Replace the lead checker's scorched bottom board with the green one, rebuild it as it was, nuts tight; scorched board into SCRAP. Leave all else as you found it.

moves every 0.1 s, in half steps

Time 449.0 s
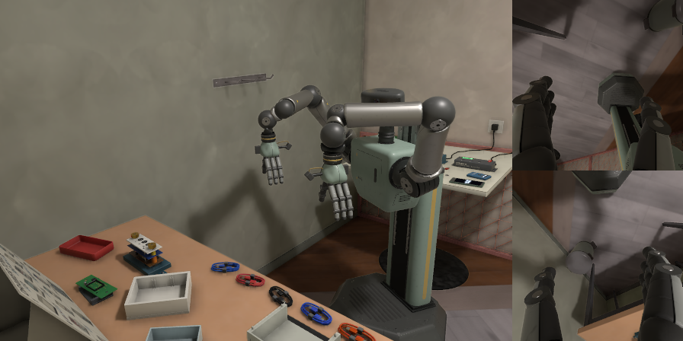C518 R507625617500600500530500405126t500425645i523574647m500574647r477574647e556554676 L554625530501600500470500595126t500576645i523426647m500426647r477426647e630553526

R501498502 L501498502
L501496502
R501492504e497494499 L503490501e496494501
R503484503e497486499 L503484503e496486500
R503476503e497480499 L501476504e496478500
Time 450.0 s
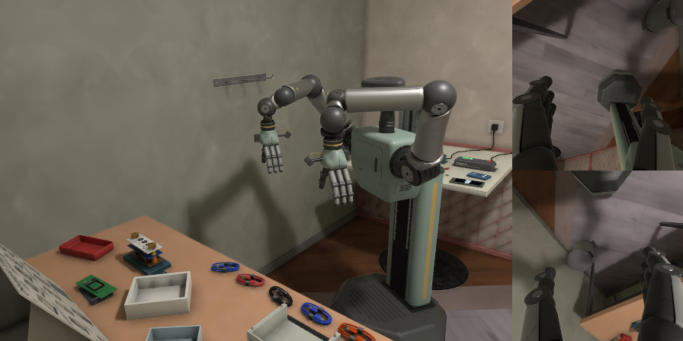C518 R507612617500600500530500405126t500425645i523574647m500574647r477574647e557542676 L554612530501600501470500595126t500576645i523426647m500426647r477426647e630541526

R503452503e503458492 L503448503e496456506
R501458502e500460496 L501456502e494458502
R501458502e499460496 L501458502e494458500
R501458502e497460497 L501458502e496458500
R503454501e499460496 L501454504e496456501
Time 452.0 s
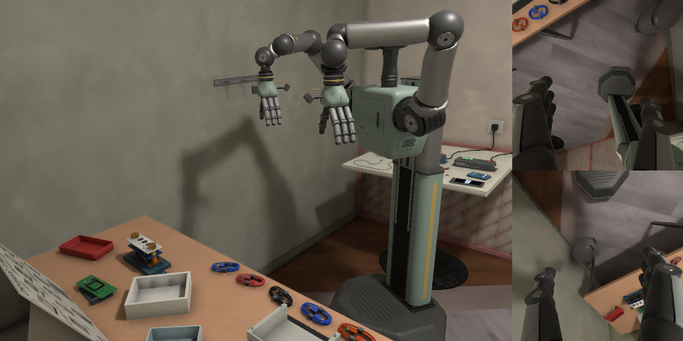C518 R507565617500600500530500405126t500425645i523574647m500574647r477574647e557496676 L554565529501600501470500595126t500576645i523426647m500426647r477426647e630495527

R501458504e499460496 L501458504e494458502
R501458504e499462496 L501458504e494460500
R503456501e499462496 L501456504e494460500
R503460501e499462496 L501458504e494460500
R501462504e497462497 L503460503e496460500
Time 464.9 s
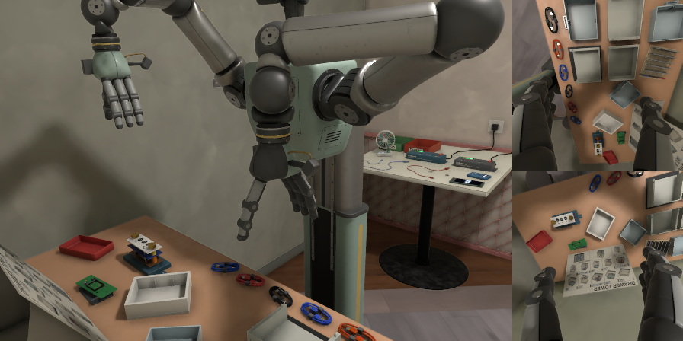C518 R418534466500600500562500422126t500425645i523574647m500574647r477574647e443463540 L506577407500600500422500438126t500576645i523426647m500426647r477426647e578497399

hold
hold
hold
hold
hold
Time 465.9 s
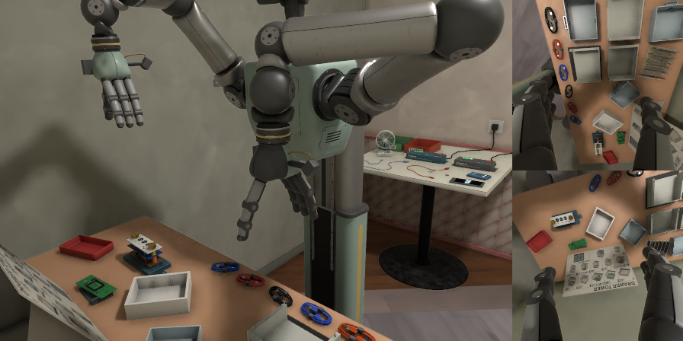C518 R418534466500600500562500422126t500425645i523574647m500574647r477587640e443463540 L506578407500600500422500438126t500576645i523426647m500426647r477426647e578497399

Rr500514491
Rr500511492
Rr500509493
hold
R500500504t500501500i500499500m500499500
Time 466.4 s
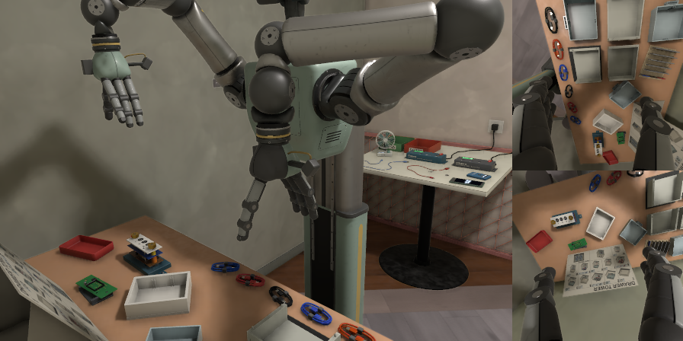C518 R418534466500600500562500422126t500424645i523574647m500574647r477602630e443463540 L506577407500600500422500438126t500576645i523426647m500426647r477426647e578497399

R499518515500506500500t500505500i500496500m500496500
R496540529500516500500t500508500i500492500m500492500
R492564546500524500500t500510500i500490500m500490500
R490582557500530500500t500510500i500490500m500490500
R491588561500532500500t500509500i500490500m500490500e435540553
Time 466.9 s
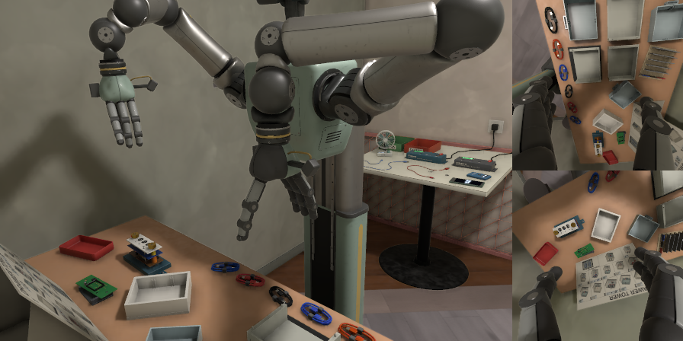C518 R416550476499600500545501411107t500436645i523561647m500561647r477603629e431468549 L506577407500600500422500438126t500576645i523426647m500426647r477426647e578497399

R494590562500534500500t500507499i500490499m500490499e441542553
R496590562500534500500t500506499i500489499m500489499e448544548
R493590560500534500500t500506500i500489500m500489500e451548545
R493590559500536500500t500507500i500489500m500489500e456550541
R492592557500542500500t500508500i500489500m500489500e459552537
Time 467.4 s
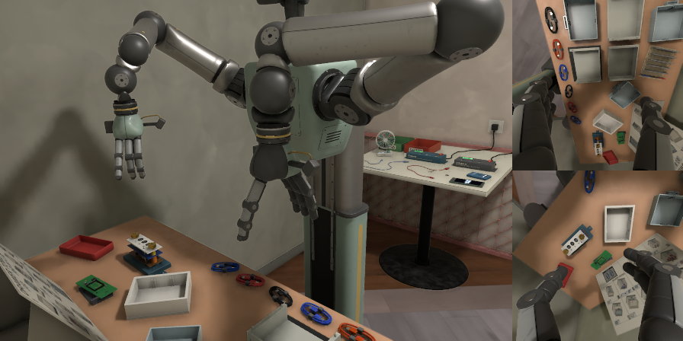C518 R414575491500600500513500401082t500445645i523545646m500545646r477603629e417481563 L506578407500600500422500438126t500576645i523426647m500426647r477426647e578497399

R493594554500550500500t500509500i500488500m500488500e461554532
R494598552500556500500t500509500i500488500m500488500e463558527
R495598547500564500500t500510500i500488500m500488500e466560522
R495600543500572500500t500510500i500490500m500490500e465572520
R496598540501578502500t500510500i500495500m500495500e465584520
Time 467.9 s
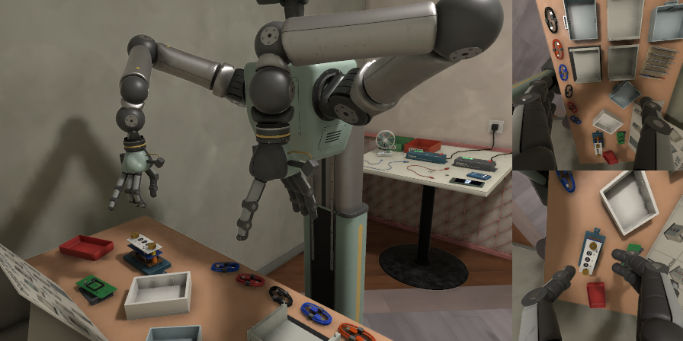C518 R412600502500600500462500408055t500456645i523530647m500530647r477603629e407497570 L506577407500600500422500438126t500576645i523426647m500426647r477426647e578497399

R497600537501580502500t500510500i500496500m500496500
R497586531498572501500t500511500e478576515 L501498502
R498564522498556501500t500508500i500499500m500499500e483566517
R499538515501534502500t500504499i500495499m500495499r500499501
R502514506501512502500i500499500m500499500r500500499
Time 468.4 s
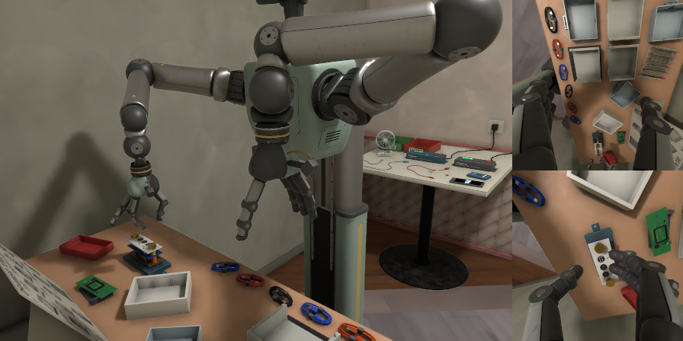C518 R410620509500600500417500444038t500469645i523524646m500524646r477602629e401515574 L506577407500600500422500438126t500576645i523426647m500426647r477426647e578497399

R503500501t500504499r500500499
Rt500506499i500497500m500497500r500499501
Rt500500501i500501500m500501500r500501499
Rt500502500
R501498504
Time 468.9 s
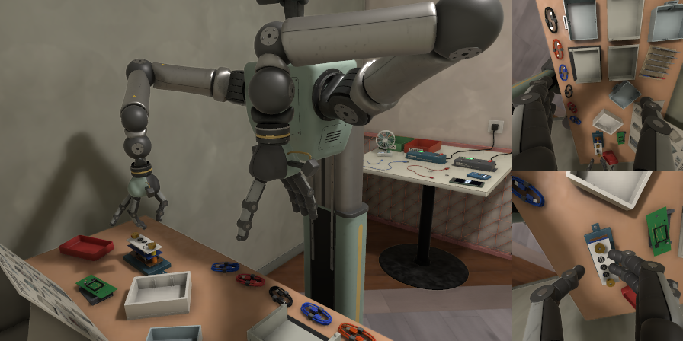C518 R411620509500600500417500444035t500471645i523525646m500525646r477602629e401516574 L506578407500600500422500438126t500576645i523426647m500426647r477426647e578497399

R501496504
Rt500501500
hold
hold
R501502502500512500500
R498506501500524500500
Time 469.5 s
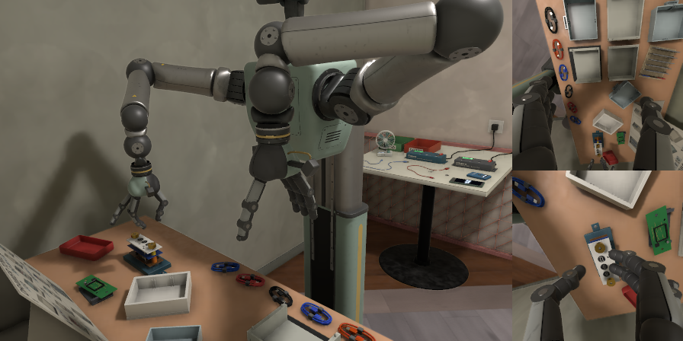C518 R411620509500600500415500447035t500473645i523525646m500525646r477602629e401516574 L506578407500600500422500438126t500576645i523426647m500426647r477426647e578497399

R499508496498526501500e495528504
R499508496498526501500e492574514
R498526501500522500500e491598516
R498548505500516500500e497592508 Le496496500
R499558503e500552494
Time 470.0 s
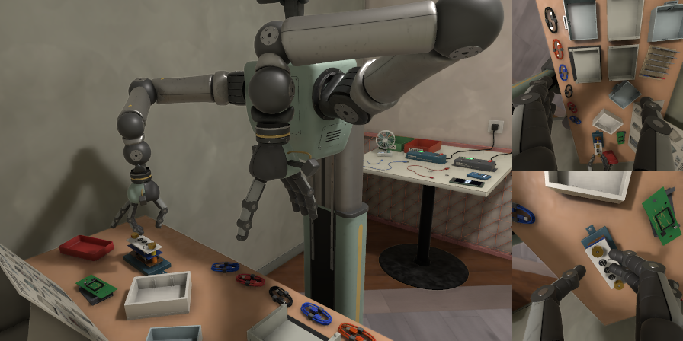C518 R410627509500600500406500466035t500473645i523525646m500525646r477602629e400533577 L506577407500600500422500438126t500576645i523426647m500426647r477426647e578497399

R501560502500502500500e500526489
R503548501e500518489
R503538501e500516489
R503526501
R501516502
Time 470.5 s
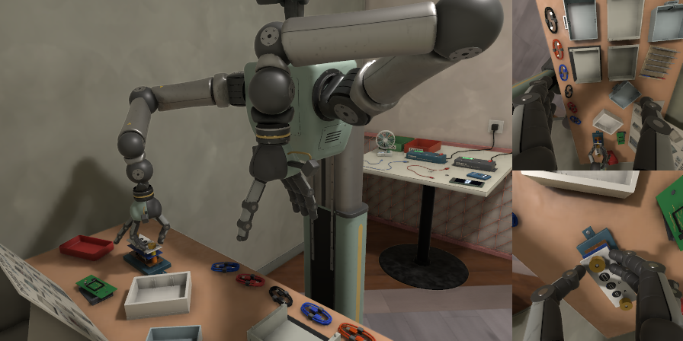C518 R410639509500600500406500467034t500473645i523525646m500524646r477602629e400539575 L506578407500600500422500438126t500576645i523426647m500426647r477426647e578497400

R501508504
R501506504m500504501
Rm500505502
hold
Rm500507503
Rm500508503
R499504503
R499506503m500509503
Rm500510503
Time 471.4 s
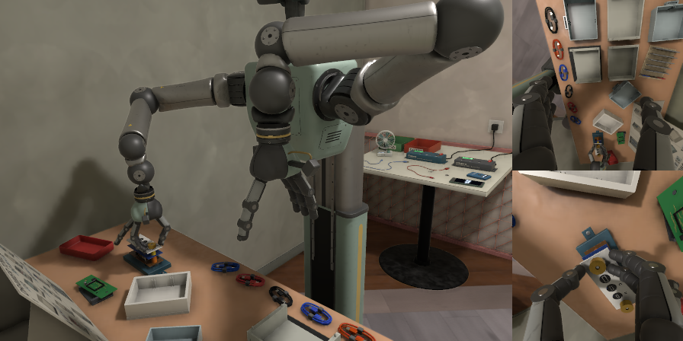C518 R410640509499600500406499467031t500473645i523525646m500522645r477602629e400539575 L506578407500600500422500438126t500576645i523426647m500426647r477426647e578497400

Rm500511504
Rm500512504
Rm500513504
R499504503
R499502503m500514503
Rm500514503
R498502501m500515503
hold
Rm500516503
Rt500501500i500499500m500507502
Rt500504500i500496500m500497501
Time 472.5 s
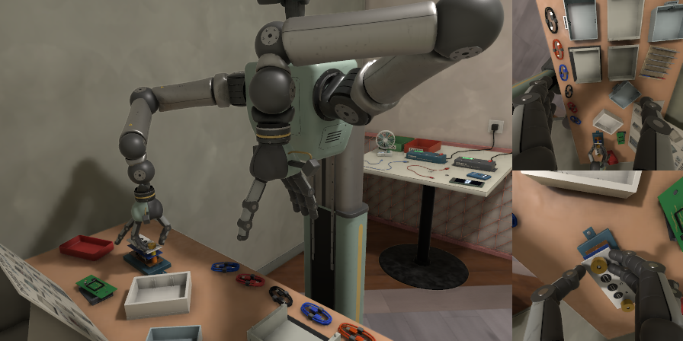C518 R410640509499600500406500467032t500473645i523525646m500523647r477602629e400539575 L506577407500600500422500438126t500576645i523426647m500426647r477426647e578497400

R496502501499498498500t500508500i500492500m500492500
Rt500510500i500490500m500490500
R501502502501498497500t500511500i500489500m500495500
R503500503502496499500t500501500i500495500m500498500
R503502503500494500500t500498500i500495500m500500499
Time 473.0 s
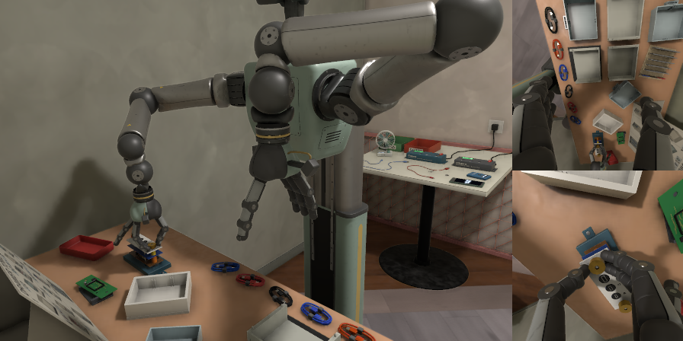C518 R410640508500600500407500465020t500480645i523513646m500517647r477602629e400539575 L506577407500600500422500438126t500576645i523426647m500426647r477426647e578497400

R501502504500492500500t500507498i500497499m500493498r500499501
R501502504499492498500t500515494i500492496m500488496r500497503
R501500502500492500500t500521491i500488494m500482494r500495504
R501500502500488500500m500482493r500494505
R499500503500462500500i500493497r500494505
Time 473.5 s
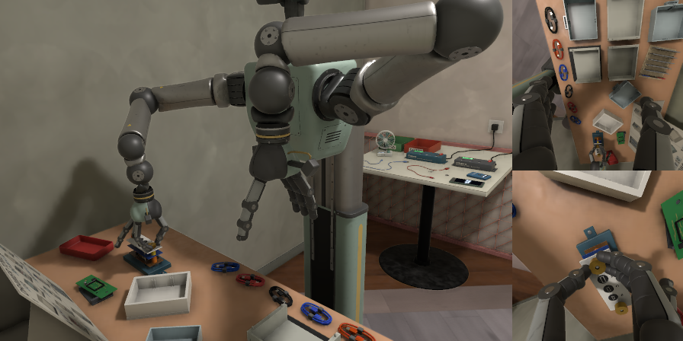C518 R410640509500600500411500454016t500482644i523508644m500516646r477597633e400539575 L506577407500600500422500438126t500576645i523426647m500426647r477426647e578497400

R496500501499432498500m500482493r500494505
R496500501501408497500r500493505e498482490
R496500500500400500500r500493504
R496500501500432500500r500493504
R499500503500474500500r500493504
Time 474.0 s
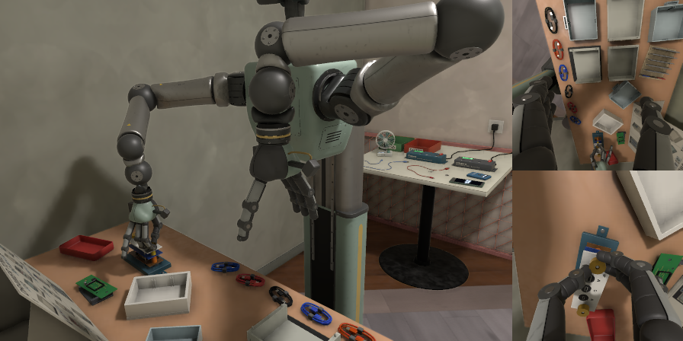C518 R409640508500600500461500408016t500483644i523508644m500516646r477587640e400536573 L506578407500600500422500438126t500576645i523426647m500426647r477426647e578497400

R500500504r500493504
hold
Ri500494498r500494503
hold
hold
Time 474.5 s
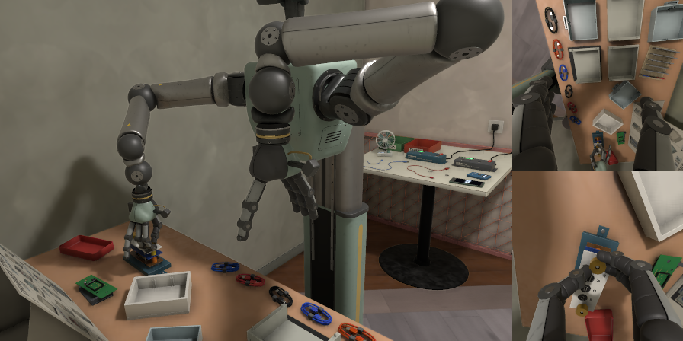C518 R409640508500600500462500408016t500483644i523508644m500517646r477579644e400536573 L506578407500600500422500438126t500576645i523426647m500426647r477426647e578497400

R500500504502492499500
R497500503502452499500
R496500500499408498500e499486485
R496500500499388498500
R496500500500386500500
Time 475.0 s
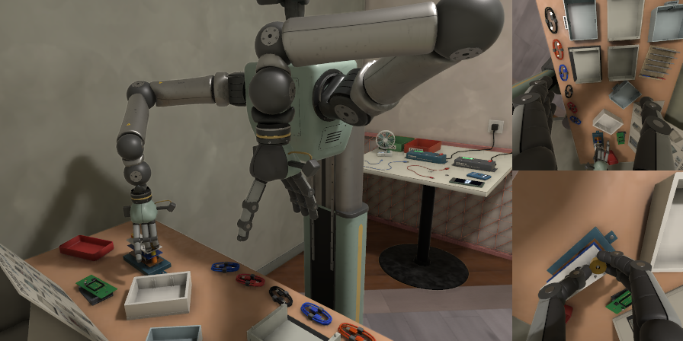C518 R409640507500600500519500402016t500483644i523508645m500517646r477579644e400534572 L506578407500600500422500438126t500576645i523426647m500426647r477426647e578497400

R497500499500384500500e500478478
R497500497500384500500i500493497m500480493r500499501
R497500499500384500500
R499500498500382500500t500516493m500479492
R499500498500384500500
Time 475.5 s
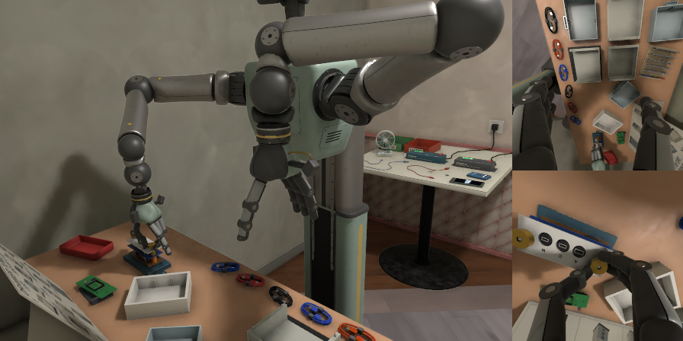C518 R409640506501600500598500482016t500485644i523509645m500519647r477578645e400529568 L506578407500600500422500438126t500576645i523426647m500426647r477426647e578497400

R502500499498382501500m500477491e501496491
R501500502498382501500
R501500504499384503500t500516492i500490495m500480492e500500496
R497500510501380504500
R492500514501380504500
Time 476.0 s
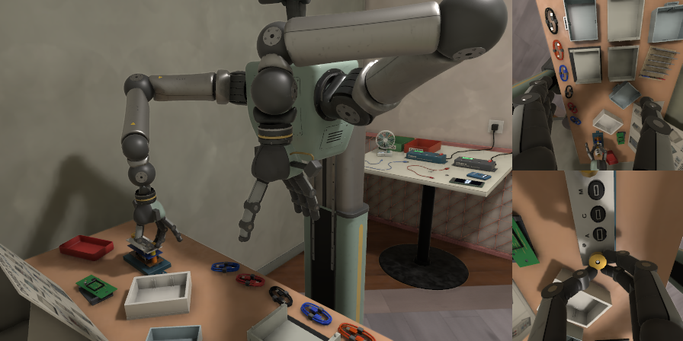C518 R413640504501600500561500579003t500491641i523517646m500511645r477578645e400528566 L507578407500600500422500438126t500576645i523426647m500426647r477426647e578497399

R486500514499382503500t500510496i500482494m500488495e500506506
R483500513498380501500e499506513
R482500509498384501500e499502509
R481500505496382501500t500511495m500489495e500502506
R479500502496382501500e500500506
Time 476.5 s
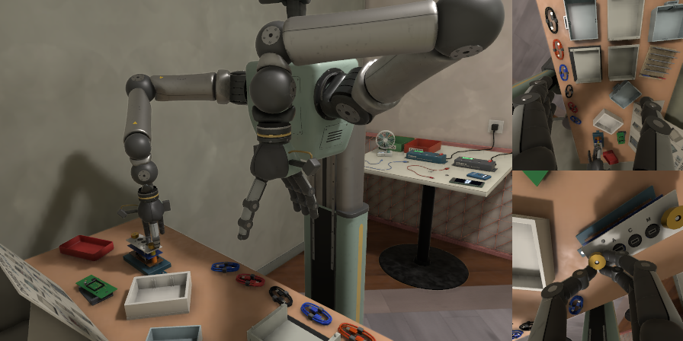C518 R414640508501600501467500594003t500490642i523516646m500510645r477578645e400528568 L506577408500600500422500438126t500576645i523426647m500426647r477426647e577497399

R480500497496390501500e500506506
R482500492496432501500e499508509
R485500489496476501500
hold
hold
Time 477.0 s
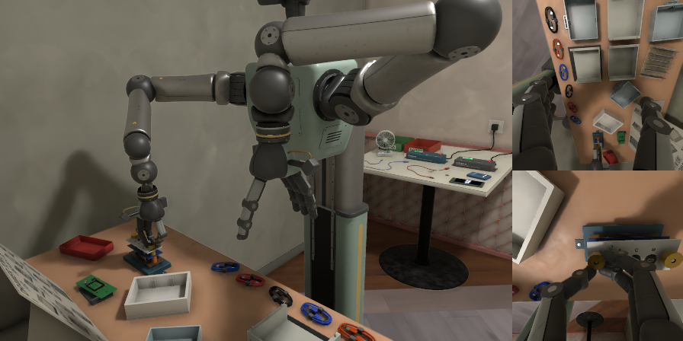C518 R413640510500600501424500565002t500489642i523515646m500509645r477578645e400529570 L506577408500600500422500438126t500576645i523426647m500426647r477426647e577497400

R494502496t500509496i500488496m500493497
R500500504t500503499i500496499m500498499
R500492504498520501500t500499500i500501500m500501500
R501482502500538500500
R500474500500546500500t500499500i500501500m500502501
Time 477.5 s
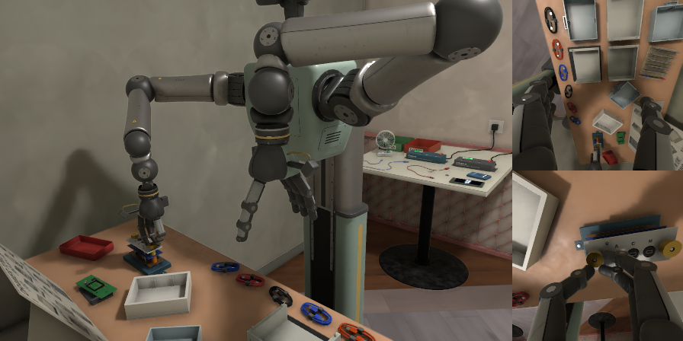C518 R413638510500600500436500577005t500487643i523516646m500509644r477578645e400529572 L506578407500600500422500438126t500576645i523426647m500426647r477426647e578497400

R497470497500544500500i500501500m500502500
R496480491500530500500t500497500i500504500m500506501r500505498
R494488483t500491501i500507500m500511501r500514492
R495494487t500490502m500511502r500517489
Rt500491502m500508501r500516489
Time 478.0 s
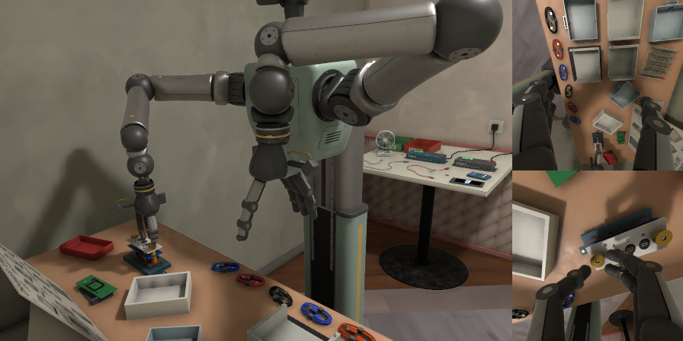C518 R411634508500600500451500587022t500480644i523522646m500520646r477592638e400527572 L506578407500600500422500438126t500576645i523426647m500426647r477426647e578497400

Rr500512491
Rm500503500r500508494
hold
Rr500502498
Rt500499500r500501499
hold
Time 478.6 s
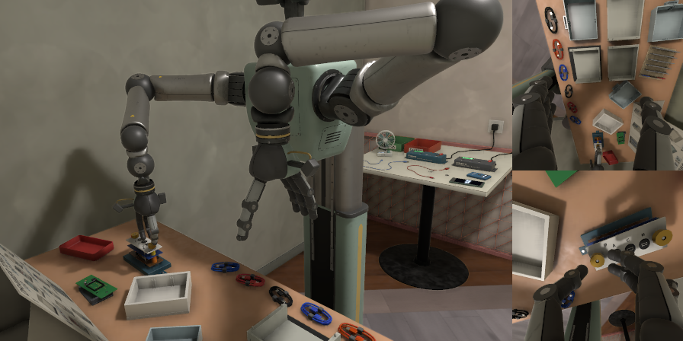C518 R411634508500600500451500587030t500476645i523523646m500523646r477602630e400527572 L506577407500600500422500438126t500576645i523426647m500426647r477426647e578497400

R503504501500502500500
R503512503
R503518503
R503520501
R503516501
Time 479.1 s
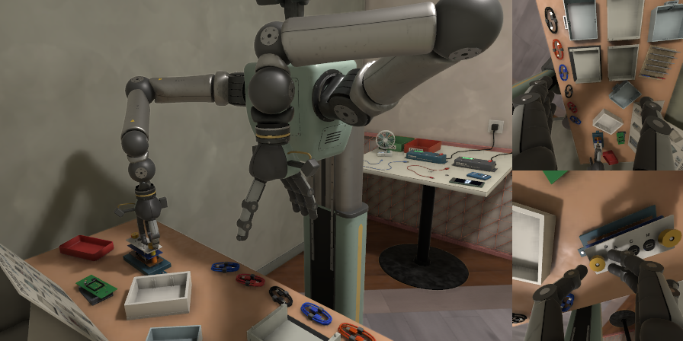C518 R412638508500600500451500587031t500475645i523523646m500523646r477603629e400530571 L506577407500600500422500438126t500576645i523426647m500426647r477426647e578497400

hold
R501500502
hold
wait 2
R501498502500502500500
hold
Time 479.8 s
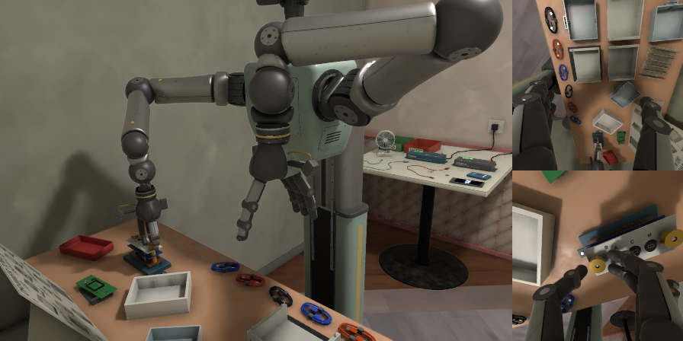C518 R412639508500600500452500588031t500475645i523523646m500523646r477603629e400530571 L506578407500600500422500438126t500576645i523426647m500426647r477426647e578497400

R501498502500502500500
R503498501500504500500
R503498501500506500500
R501498502500506500500
R501498502500508500500
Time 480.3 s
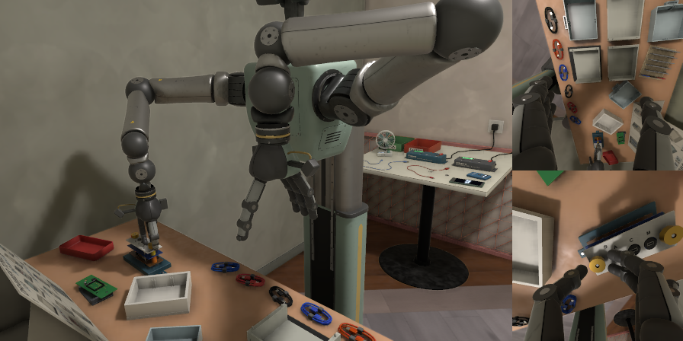C518 R412639508500600500456500590031t500475645i523523646m500523646r477603629e400530571 L506578407500600500422500438126t500576645i523426647m500426647r477426647e578497400

R501498502500508500500
R502498499500514500500
R501494497500540500500e499496496
R501492497500568500500
R501494497501590502500
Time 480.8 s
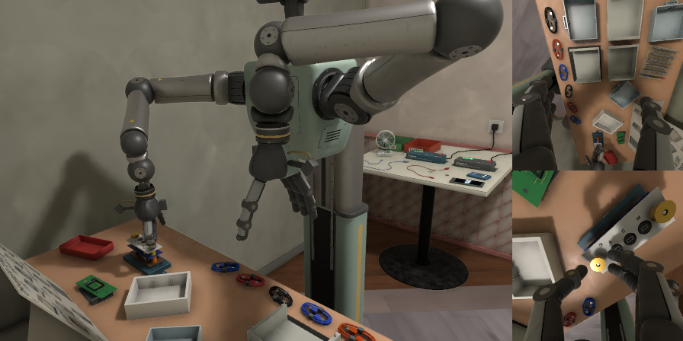C518 R412638507500600500494500600031t500475645i523523646m500523646r477603629e400530571 L506578407500600500422500438126t500576645i523426647m500426647r477426647e578496399

R501498497501604502500
R499498496501608502500
R497500497501610502500e500512500
R495500498499610503500
R495498498500610500500
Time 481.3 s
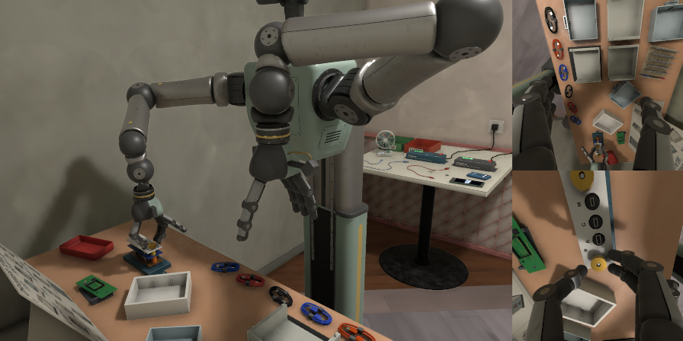C518 R411638506499600500575501566031t500475645i523523646m500524646r477603629e400535571 L506578407500600500422500438126t500576645i523426647m500426647r477426647e578497400

R496498500500610500500
R496500500501610502500
R495500504501608502500e501512502
R495500504500610500500
R495500504500608500500e501508502
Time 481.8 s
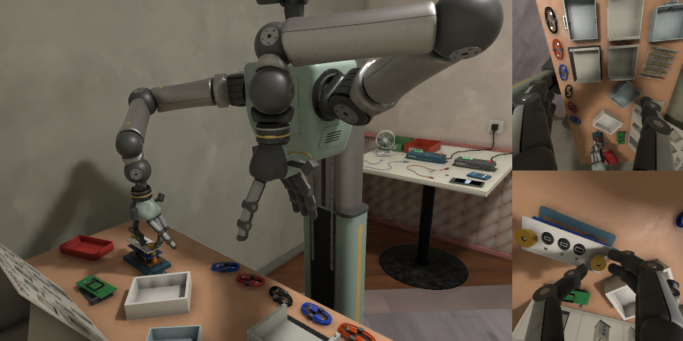C518 R409638506500600500592500460031t500475645i523523646m500524646r477603629e400539573 L506578407500600500422500438126t500576645i523426647m500426647r477426647e578497400

R496500506501608502500e499492498
R498498505501610502500
R500498506501608502500e501508502
R501500508501608502500e500500500
R501498508500610500500e500492504
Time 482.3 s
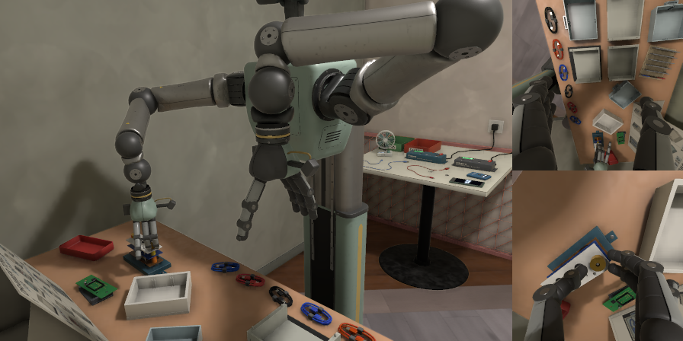C518 R409638507500600501513501401031t500475645i523523646m500524646r477603629e400539574 L506577407500600500422500438126t500576645i523426647m500426647r477426647e578497400

R501498508500608500500e500500506
R504500509501610502500e501510508
R505502507501610502500e501516504
R504504505501608502500e501514504
R507506506500610500500
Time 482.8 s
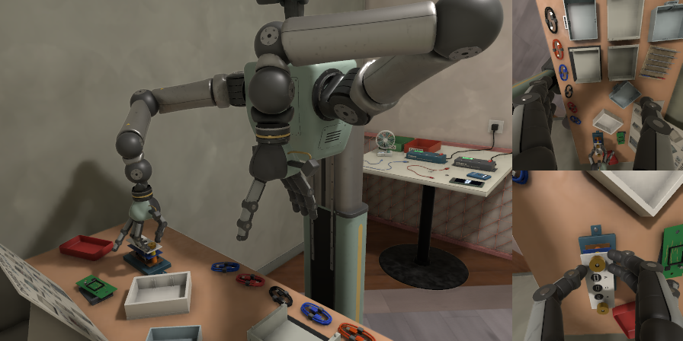C518 R409639508500600501422501437031t500475645i523523646m500524646r477603629e400541575 L506577407500600500422500438126t500576645i523426647m500426647r477426647e578497400

R508506503500602500500
R506504504501564502500
R501500504501524502500
hold
Rm500501501
Rt500501500i500499500m500500501
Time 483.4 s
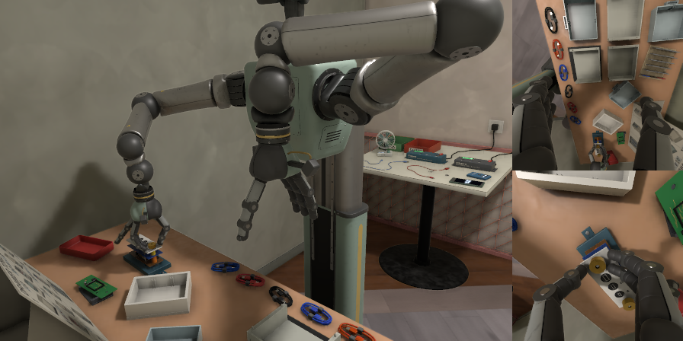C518 R410639509500600501404500472030t500475645i523523646m500523646r477603629e401544576 L506578407500600500422500438126t500576645i523426647m500426647r477426647e578497399

R501498502500498500500t500505500i500495500m500496500
R501500502500496500500t500508500i500492500m500493500
R502500499500494500500t500511500i500490500m500490500
R502498499500490500500t500502500i500499500m500499500
R501498502498488501500t500504498i500498499m500497499r500497503
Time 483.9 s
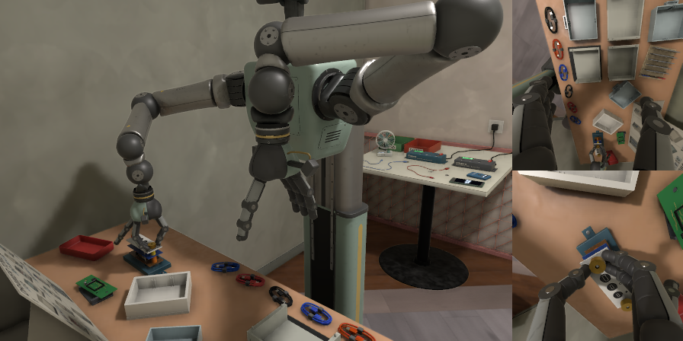C518 R410639509500600501406500467019t500481645i523515646m500518647r477603629e401544576 L506578407500600500422500438126t500576645i523426647m500426647r477426647e578497399

R500498500497480499500t500507496i500497498m500494497r500494505
R498498501499454498500t500509496i500495498m500492497r500494505e498488494
R497498499500426500500t500509497i500494498m500490497r500494505
R497498497500402500500r500494505
R496498495499390498500i500497499r500494505
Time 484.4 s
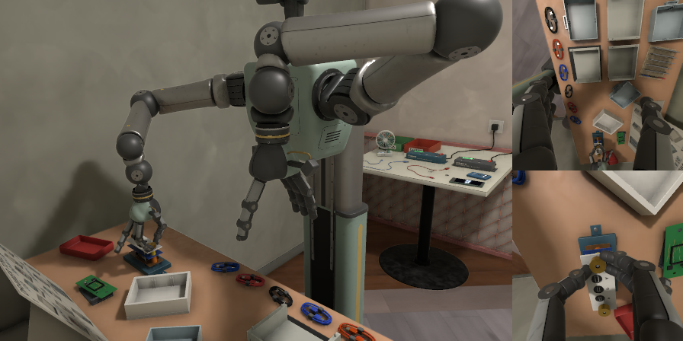C518 R409640508500600501435500424017t500483644i523512645m500517646r477595635e401541575 L506577407500600500422500438126t500576645i523426647m500426647r477426647e578497400

R498498494499384498500t500509497r500494504e498482488
R500498496497384499500r500496503
R500498496499382498500r500497502
R502498495500382500500m500490497r500497502e498482484
R505498496500382500500i500497499r500499501
